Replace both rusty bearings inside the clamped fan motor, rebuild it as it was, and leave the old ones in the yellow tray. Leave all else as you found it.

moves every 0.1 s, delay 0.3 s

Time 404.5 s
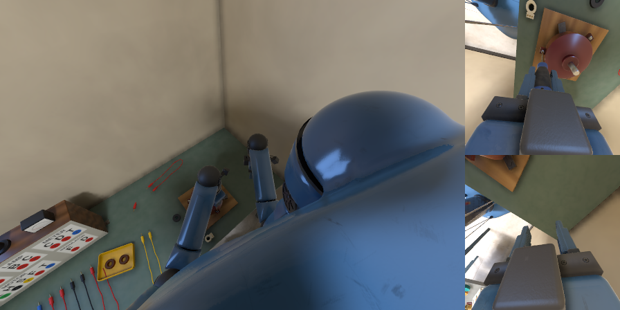C555 R522692355500600500503500600052e533655279 L479689317499600500438499578030e459648242

L500504500500561500500
L500504500500561500500
L500504500500561500500
L500504500500560500500
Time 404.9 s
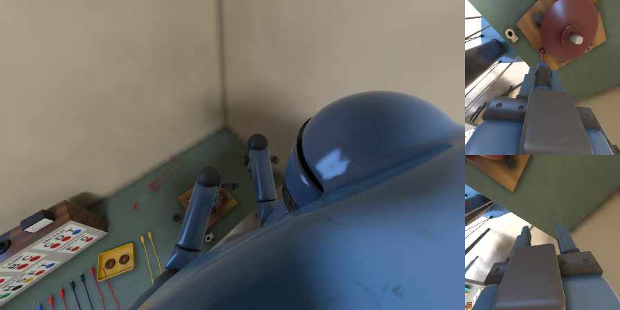C555 R522692355500600500503500600052e533655279 L479689318500600500522500598030e458648243

L500504500500561500500
L500504499500561500500
L500504499500560500500
L500504499500561500500
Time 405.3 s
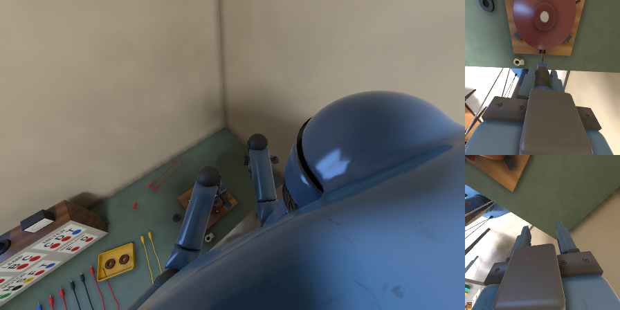C555 R522692355500600500503500600052e533655279 L479689318500600500590500544030e458648243

L500503499500557500500
L500500499500536500500
L500497500500509500500
L500496500500478500500
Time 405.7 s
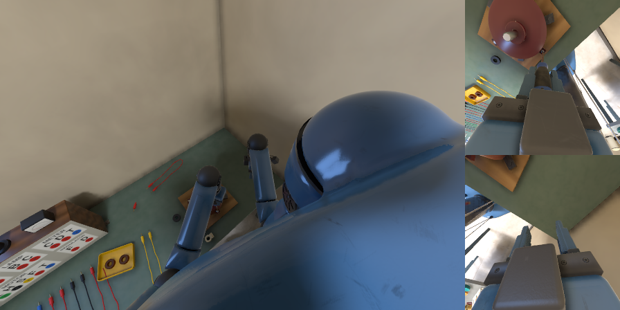C555 R522692355500600500503500600052e533655279 L479689317500600500591500458030e458648242

L499497500500454500500
L499499500500443500500
L500499500500441500500
L500499500500441500500
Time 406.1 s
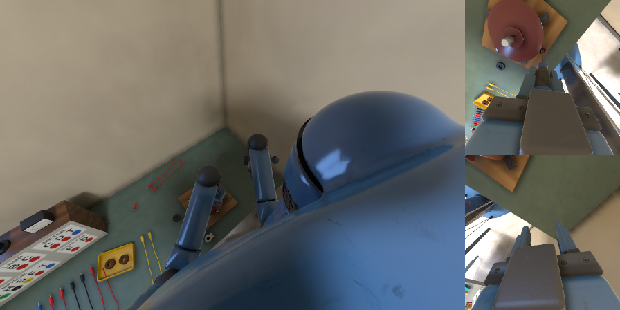C555 R522692355500600500503500600052e533655279 L479688317500600500593500462030e459648242

L500500500500441500500
L500500500500441500500
L500500499500441500500
L500499499500440500500
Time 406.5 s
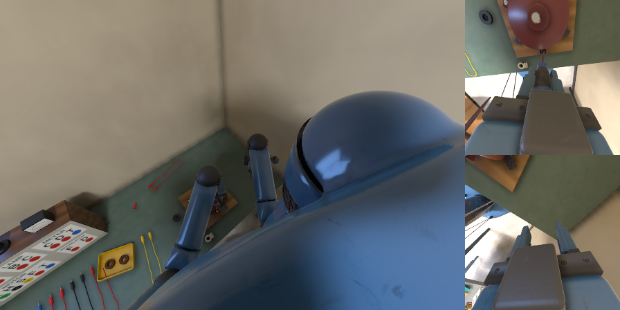C555 R522692355500600500503500600052e533655279 L479688317500600500588500548030e459648242

L500499499500440500500
L500499500501441500500
L500500500501441500500
L500500500500441500500
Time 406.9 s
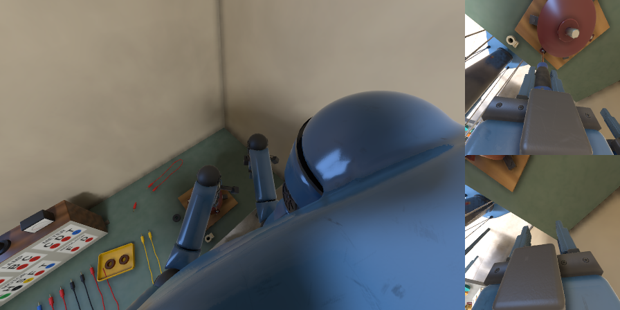C555 R522692355500600500503500600052e533655279 L479688317500600500517500599030e459648242

L500500500500444499500
L500503500500459500500
L500507499500476500500
L501505500500489500500
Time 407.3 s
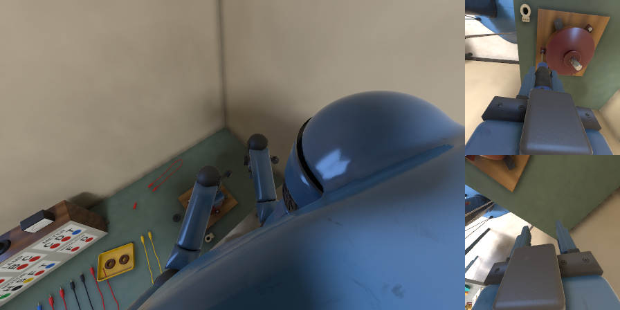C555 R522692355500600500503500600052e533655279 L479688317500600500434500575030e459648242

hold
L500504500
hold
L500504500500504499500
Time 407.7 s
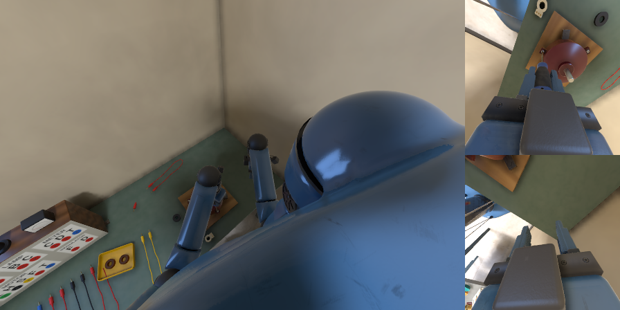C555 R522692356500600500503500600052e533655280 L479689317499600500413500550030e459648243

L500504500500525500500
L500504500500548500500
L499504500500558499500
L499504500500560499500
L500504500500561500500
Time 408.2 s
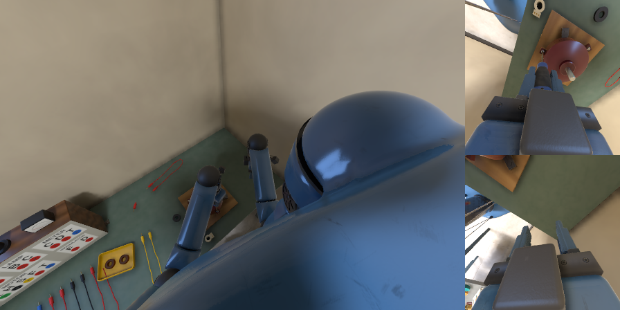C555 R522692355500600500503500600052e533655279 L479689317499600500422500562030e459648243

L500504500500561500500
L500504500500561500500
L500504500500561500500
L501504500500561500500
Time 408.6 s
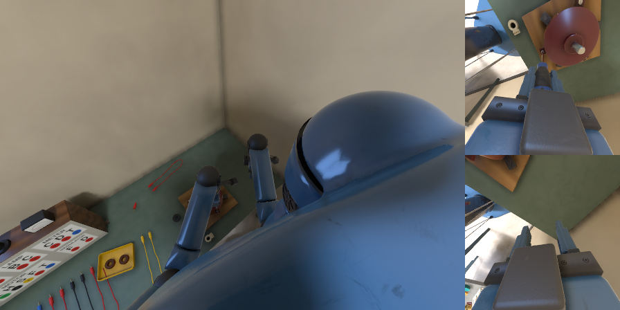C555 R522692355500600500503500600052e533655279 L479689318500600500498500600030e458648242

L501504500500560500500
L500504500500561500500
L500504500500561500500
L500504500500560500500
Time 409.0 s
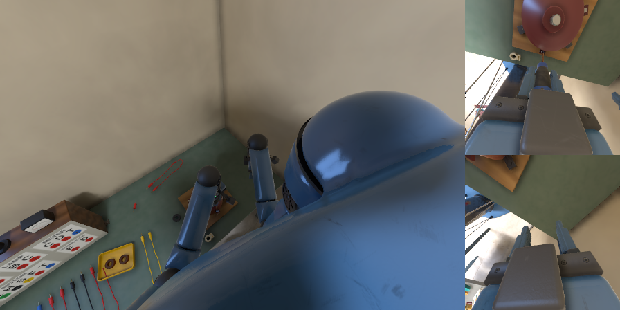C555 R522692355500600500503500600052e533655279 L479689318500600500577500564030e458648243

L501504500500561500500
L500504499500561500500
L500503499500557500500
L500500499500536500500
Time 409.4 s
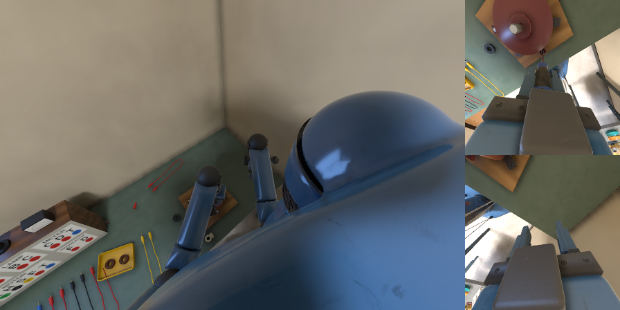C555 R522692355500600500503500600052e533655279 L479689318500600500598500480030e459648243

L500497500500509500500
L500496500500478500500
L499497500500454500500
L499499499500443500500
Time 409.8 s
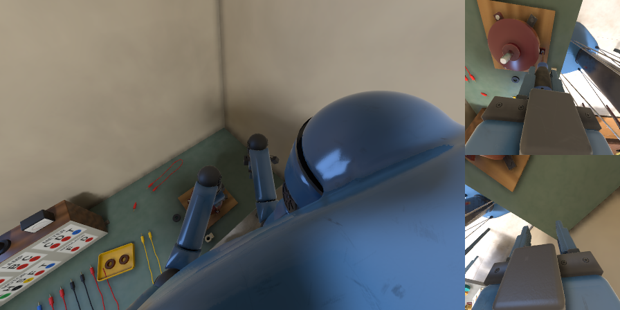C555 R522692355500600500503500600052e533655279 L479689317500600500558500418030e459648242

L500499499500441500500
L500500500500441500500
L500500500500441500500
L500499500500440500500
